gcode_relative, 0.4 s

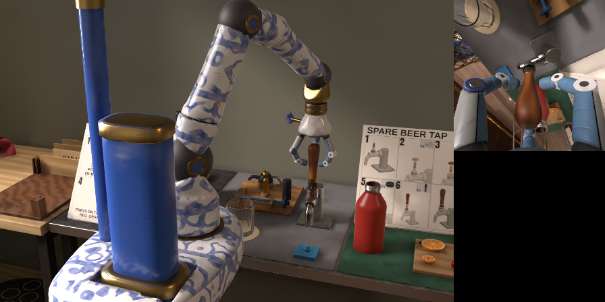R 414 -213 210, -1 0 -100, 58 -81 0, 35, tips 0 -25 133, 22 13 133, -22 13 133. Base. Camera -1066 -548 786, 87 35 -34, 37 -93 -1

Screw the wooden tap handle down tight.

G91 G1 X0.2 Y-0.5 Z-0.8 A-0.2 B-0.6 C45.5 S34.5
